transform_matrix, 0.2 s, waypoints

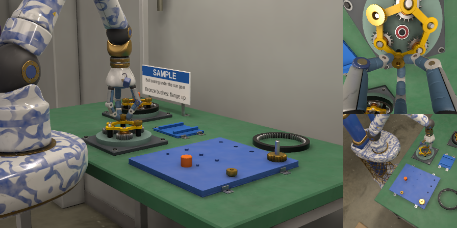R 469 197 895, 1 0 -100, -60 80 0, 20, tips 0 -21 145, 14 8 145, -12 10 146. Base. Camera -350 -1003 1223, 63 74 -22, 76 -65 0
matrix: -0.797 -0.603 0.006 0.469 -0.603 0.797 0.000 0.197 -0.005 -0.004 -1.000 0.895; gripper: 0.020; thumb: 0.000 -0.021 0.145; index: 0.014 0.008 0.145; middle: -0.012 0.010 0.146
base: 0.000 0.000 0.000

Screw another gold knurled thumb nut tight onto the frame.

matrix: -0.990 -0.141 0.005 0.470 -0.141 0.990 -0.003 0.195 -0.005 -0.004 -1.000 0.896; gripper: 0.005; thumb: 0.000 -0.008 0.139; index: -0.002 -0.002 0.135; middle: 0.005 -0.005 0.134
